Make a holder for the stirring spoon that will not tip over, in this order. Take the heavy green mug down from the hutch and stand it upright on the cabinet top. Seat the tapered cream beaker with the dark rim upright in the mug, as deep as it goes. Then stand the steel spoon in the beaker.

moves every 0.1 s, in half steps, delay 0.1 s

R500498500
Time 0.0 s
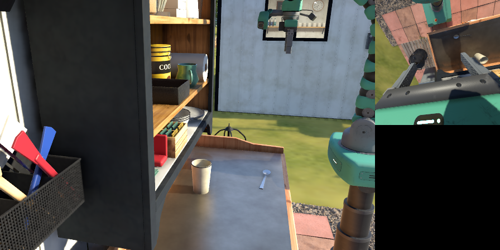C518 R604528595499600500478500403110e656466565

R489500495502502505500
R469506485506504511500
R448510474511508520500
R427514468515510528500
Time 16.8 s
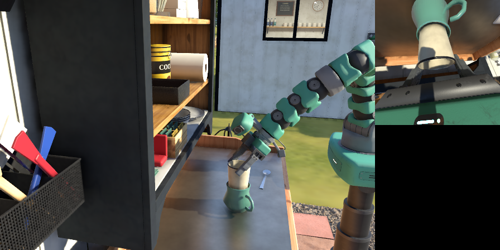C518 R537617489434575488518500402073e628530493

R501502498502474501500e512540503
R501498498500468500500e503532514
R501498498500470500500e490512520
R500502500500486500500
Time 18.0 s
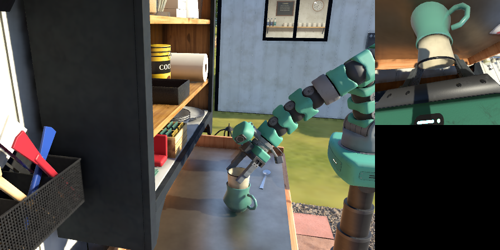C518 R538622488435574482527500404072e626534494

hold
hold
R500498500500500500500
hold
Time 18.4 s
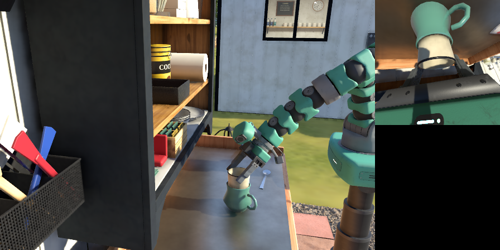C518 R537622488435574482527500404072e626534494

hold
hold
R500498500500500500528
R502500501
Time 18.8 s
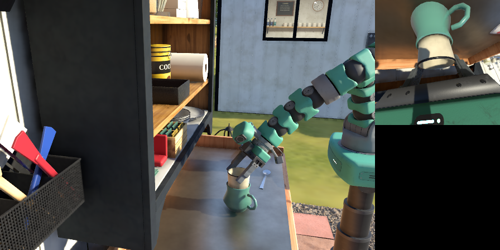C518 R537622488435574482527500404072e626534494

R502502501
hold
hold
R508480501502496496500
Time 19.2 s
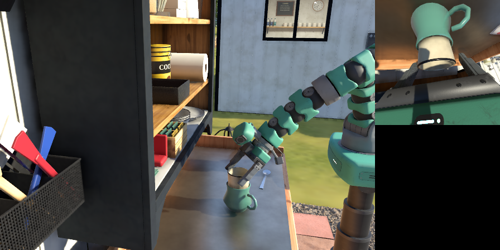C518 R538623488435574482527500404100e626535494

R518462503506488491488
R534458512510480487500
R548470520511474483469e493428553
R564496534511472483500e509466536
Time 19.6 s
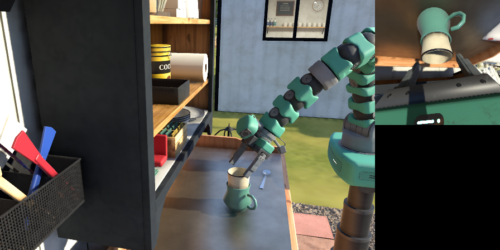C518 R544615491444580479540504408067e624519503

R576524546514472482482e518494520
R576538557514472482500e514510514
R574544562513472479491
R564546567513470479500
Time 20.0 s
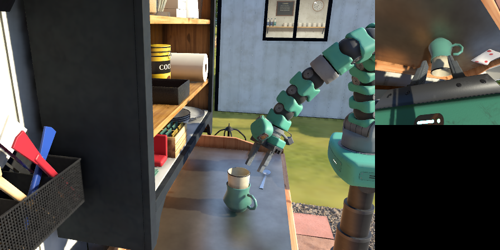C518 R560622503459588477559506420040e627520507

R552550573515472480500
R539552580515472480500
R527556578513472479500
R516564562513472479500
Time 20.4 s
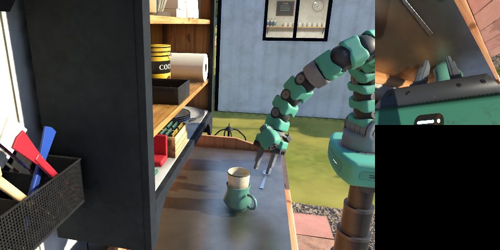C518 R569634519477595480576505435040e620527511

R509570541514474482500e440550515
R506562517510480487500e444534516
R503546503506486490500e457524511
R501524498504492495500
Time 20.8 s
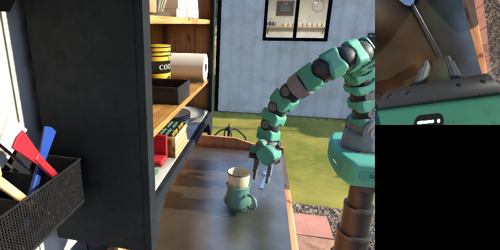C518 R570647525490598485586500448040e609536514

hold
R502500501
hold
hold
